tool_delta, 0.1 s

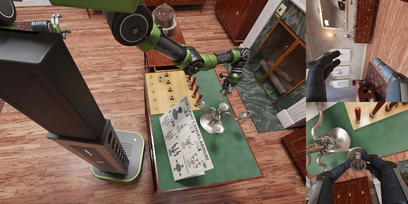R 489 800 599, 1 100 -4, 11 4 99, 19, tips 0 -17 144, 12 19 146, -12 18 146. L -558 585 926, -12 18 98, 2 98 -18, 80, tips 0 49 146, 12 -48 147, -12 -48 147. Base. Camera 1817, 2 85 53, 100 -2 0

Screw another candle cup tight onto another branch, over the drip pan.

R500500499500500500485t500520491i500483494m500483494 L499500500500500500501t500500500i500500500m500500500 B500500500
